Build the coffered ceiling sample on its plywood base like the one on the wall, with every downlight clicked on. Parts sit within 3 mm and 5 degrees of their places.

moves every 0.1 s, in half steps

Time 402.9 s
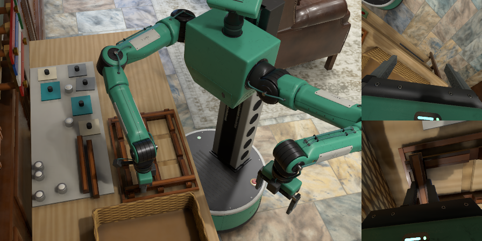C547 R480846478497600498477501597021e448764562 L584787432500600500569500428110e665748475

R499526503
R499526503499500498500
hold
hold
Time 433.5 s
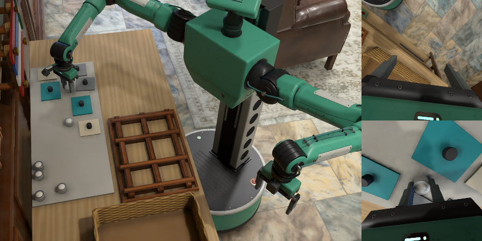C547 R388850613500600501420500560035e431769692 L584787432500600500569500428110e665748475

R505442503
R513434508
R535444525
R556464539
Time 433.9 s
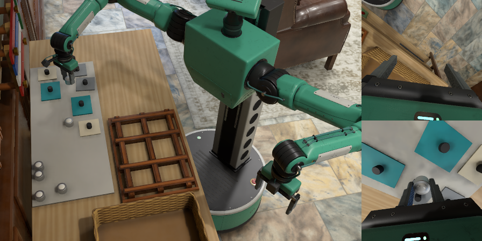C547 R391838615500600500420500560035e434770697 L584787432500600500569500428110e665748475

R570490547
R571512545
R550528532
R526532517
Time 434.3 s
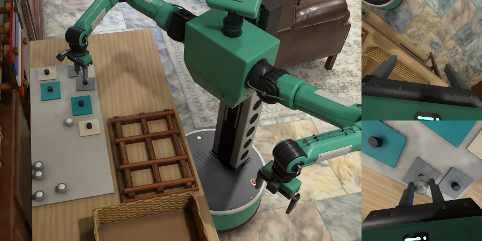C547 R404839624500600500420500560035e443775708 L584787432500600500569500428110e665748475

R510522505
hold
hold
hold
R501498502
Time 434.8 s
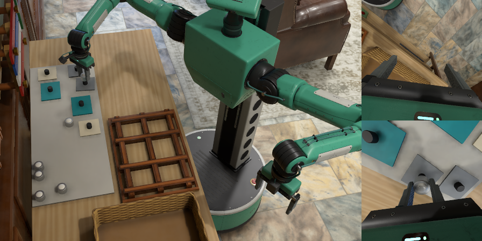C547 R405842624500600501420500560035e444776708 L584787432500600500569500428110e665748475

R501500502
R501508502
R500518500
R500520500
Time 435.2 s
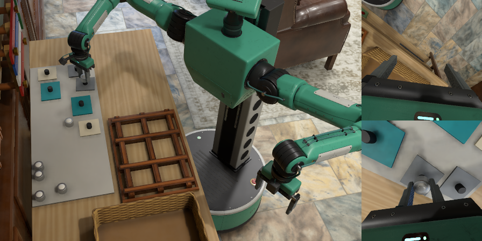C547 R405844624500600501420500560035e443776708 L584787432500600500569500428110e665748475

R503518501
R503516501
R503518501
R501526502
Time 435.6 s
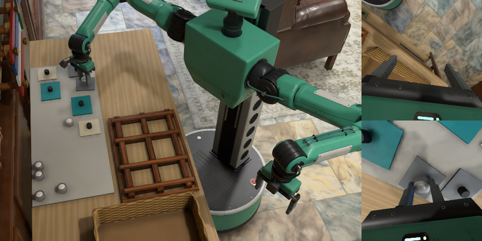C547 R405849624500600501420500560035e443776707 L584787432500600500569500428110e665748475

R501532502
R501530502
R501536502
R501536502
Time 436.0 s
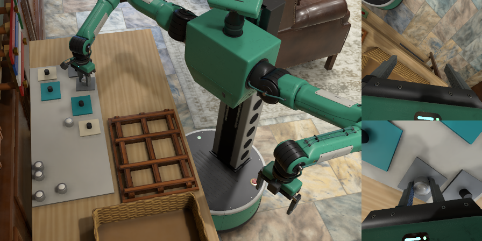C547 R405851624499600500420499560036e442775707 L585787432499600500569500428110e665748475

R501528502
R501506504
R501486504
R501464504
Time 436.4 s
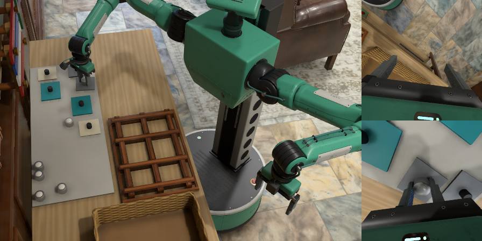C547 R405849624500600501420500560035e442776707 L584787432500600500569500428110e665748475

R503448503
R504452501
R502464499
R500480500
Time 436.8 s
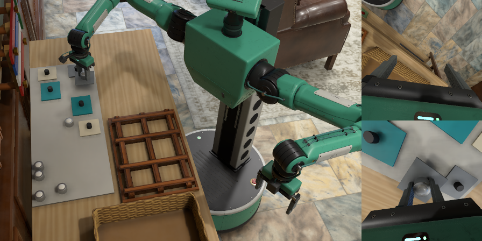C547 R405841624500600500420500560035e444776708 L584787432500600500569500428110e665748475

hold
hold
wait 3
R502500499
hold
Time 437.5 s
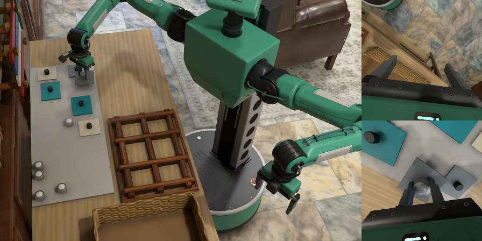C547 R405841624500600501420500560035e444776708 L584787432500600500569500428110e665748475

hold
hold
R507486496
R515472487
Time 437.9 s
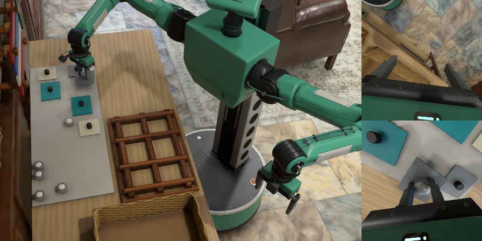C547 R406839624500600501420500560035e443776708 L584787432500600500569500428110e665748475

R531468465501498497500
R549474442
R562486426504496499500
R568494417e450466436
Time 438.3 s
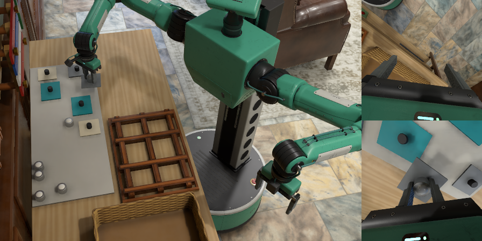C547 R417835611501600503419499558035e437772702 L584787432500600500569500428110e665748475

R569498415501496497500
R569496415501496497500
R572498416501496497500
R572498416501498497500
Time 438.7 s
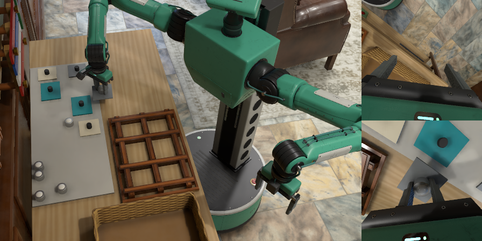C547 R431835593502600504417499556035e426765685 L584787432500600500569500428110e665748475

R571498414501498497500
R569498415501496497500e459470385
R570498417501496497500e466470381
R570498417501496497500e474474378
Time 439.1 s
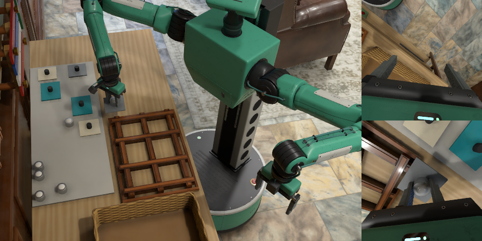C547 R446835575504600506416500555035e418760662 L584787432500600500569500428110e665748475

R570498417503496497500
R568500417
R566504422501498497500
R558510431501498497500
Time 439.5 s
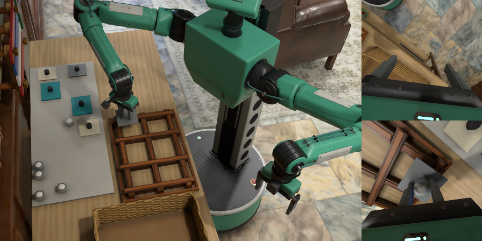C547 R460836558505599509415500553035e416757635 L584787431500600500569500428110e665748475

R541518451
R523520474500498500500
R510514491
hold
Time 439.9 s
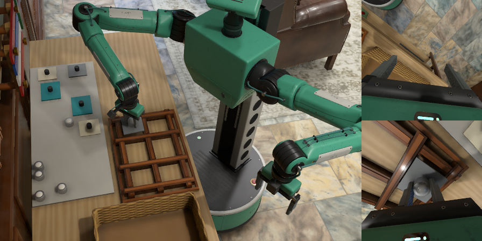C547 R465839552505599509414499552035e416759624 L584787432500600500569500428110e665748475

hold
hold
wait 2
R497498505
hold
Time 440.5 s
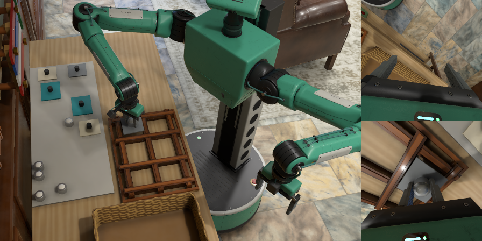C547 R465839552505599509414499552035e416759624 L584787432500600500569500428110e665748475

hold
hold
R501504504
R501510504e501498496
R501514504
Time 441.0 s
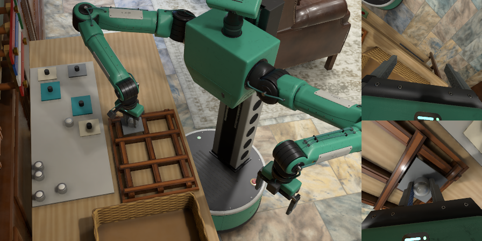C547 R465840553505599509414499552035e416759624 L584787432500600500569500428110e665748475

R500512500
R499510498
R497506499
R498506501497500503500
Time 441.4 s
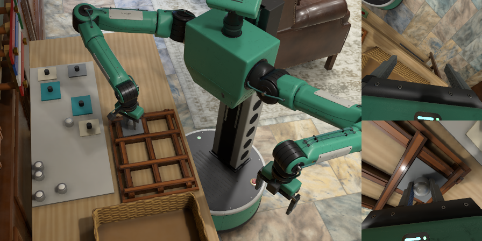C547 R465843552505599509414499552035e416760623 L584787432500600500569500428110e665748475

R501510502493500504500
R501516504490500507500
R502520506488500508500
R501518504491500505500
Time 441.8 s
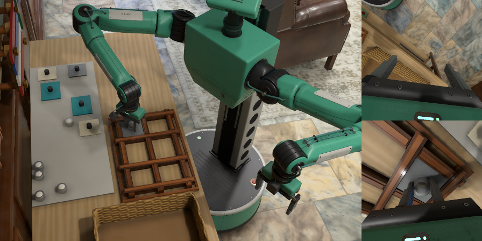C547 R465846552500600503414499552035e416761624 L584787432500600500569500428110e665748475

R501514504
R501510502
R501508502
hold
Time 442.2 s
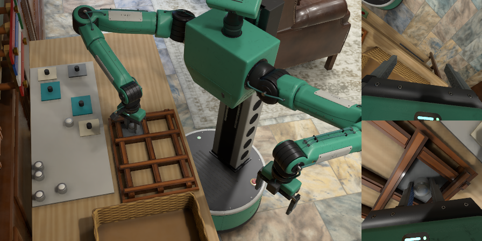C547 R465848552500600501414499552035e416763624 L584787432500600500569500428110e665748475

hold
R499502504500500500512
hold
hold
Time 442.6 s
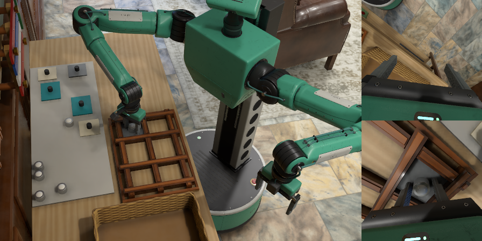C547 R465849552500600501415499552047e416763625 L584787432500600500569500428110e665748475

hold
R501490502
R501474502
R497458503
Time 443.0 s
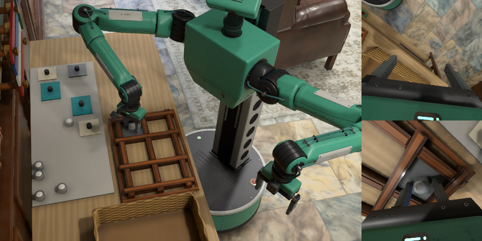C547 R465846553500600501415499552047e416762625 L584787432500600500569500428110e665748475

R493446504
R475448506500496500500
R445458511500492500500e501476544
R416472514500488500500
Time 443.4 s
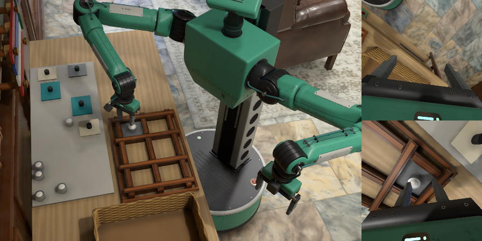C547 R457836554500600501413499549047e416757631 L584787432500600500569500428110e665748475

R399484518500486500500
R393494519500484500500
R388498519500484500500
R388500519500484500500
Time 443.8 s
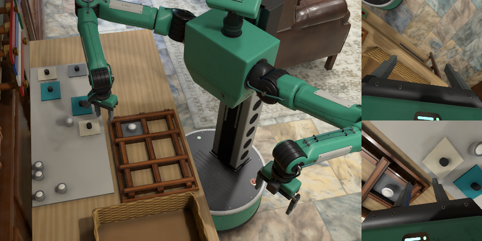C547 R434835557500600501408500538047e416758644 L584787432500600500569500428110e665748475

R388500519500484500500e502506533
R390498518500484500500
R390498518498484501500
R397508518498484501500
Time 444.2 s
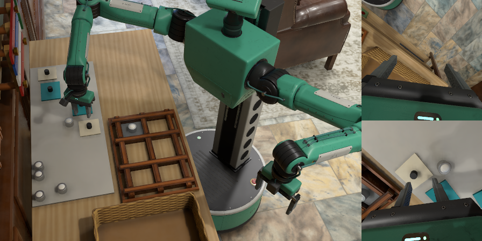C547 R411835560501600501404501527047e416760650 L584787432500600500569500428110e665748475

R404518516499486503500
R428526512501488502500
R456530508
R482524504
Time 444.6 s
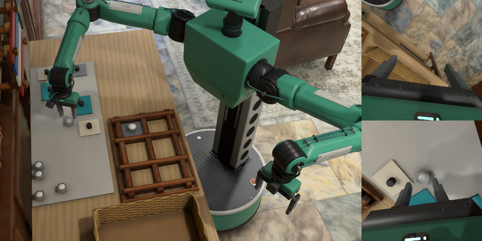C547 R397841562501600501402500521047e416764650 L584787432500600500569500428110e665748475

hold
R501502502
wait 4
R503498501
hold
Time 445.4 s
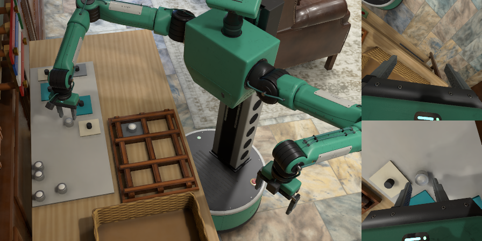C547 R397842562500600501402500521047e415764650 L584787432500600500569500428110e665748475

R502498499
hold
hold
R501508502
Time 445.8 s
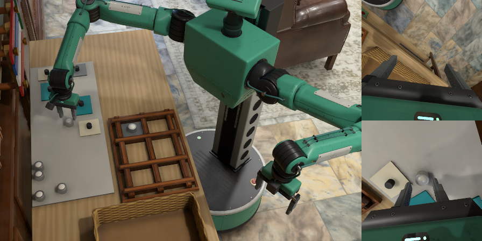C547 R397842561500600501402500521047e415764650 L584787432500600500569500428110e665748475

R501520502498498501500
R501528502e498508494
R499530503e498504488
R501528502e498506486
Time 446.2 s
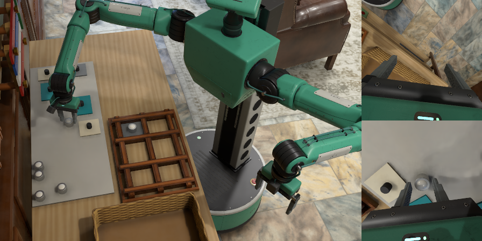C547 R397848561500600500402500520047e415765649 L584787432500600500569500428110e665748475

R501522502e498514494
R501512502e498510494
R501508504e499506496
R501502502e499500492
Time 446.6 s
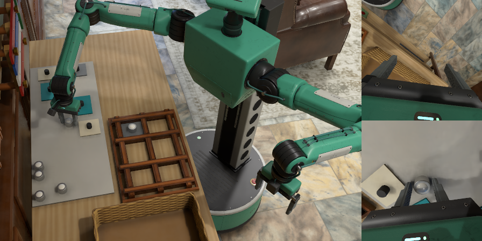C547 R397851562500600500402500520047e415767649 L584787432500600500569500428110e665748475

Re499498492
hold
R501496502500500500460
R501500502500500500460
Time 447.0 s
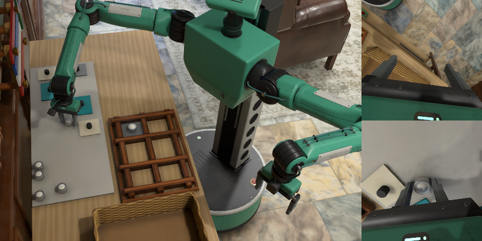C547 R397851562500600500402500520035e415767648 L584787432500600500569500428110e665748475

R501498502500500500460
R501498502500500500490
R501496502500500500490
R501484502500500500490
R501470502
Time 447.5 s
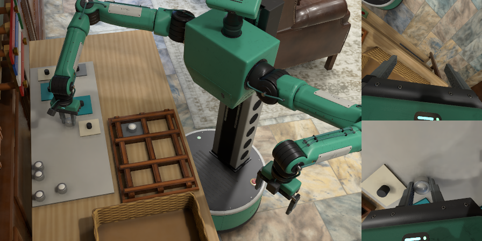C547 R397850562500600501402500520034e415766648 L584787432500600500569500428110e665748475

R503452501
R507442502
R520444498
R540456494
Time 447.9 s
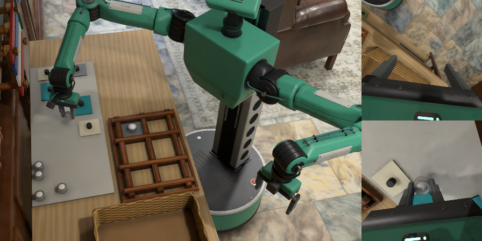C547 R399840561500600500402500520034e416763650 L584787432500600500569500428110e665748475

R563472486
R581488483
R579506483
R565518488
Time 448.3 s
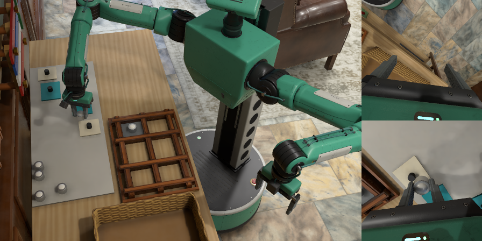C547 R413836558499600501402499520034e416761649 L584787432500600500569500428110e665748475

R542528493
R520528498e497508484
R507518502e498504494
Re499500498
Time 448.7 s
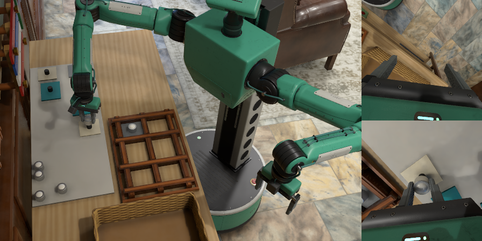C547 R419842557500600501402500520034e415762646 L584787432500600500569500428110e665748475

hold
hold
R498502501
R498506501
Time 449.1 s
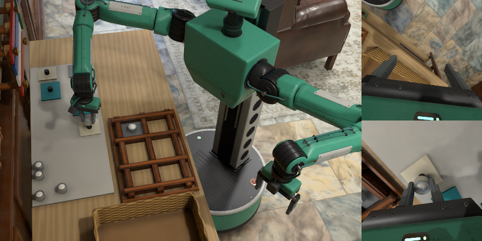C547 R419842557500600501402500520034e415762646 L584787432500600500569500428110e665748475

R499510503
R499514503
R501516502
R501516502
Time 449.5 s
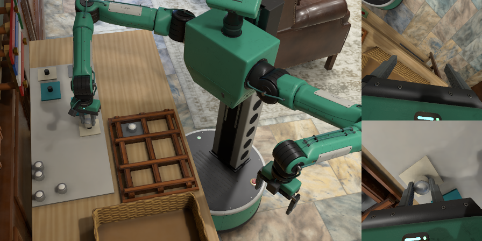C547 R419846557500600501402500520034e415764646 L584787432500600500569500428110e665748475

R501516502
R501518502
R501526502
R501532502
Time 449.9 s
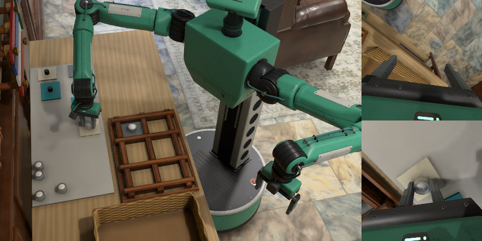C547 R419849557500600501402500520034e415766645 L584787432500600500569500428110e665748475

R501530502
R501536502
hold
R501534504499500498500
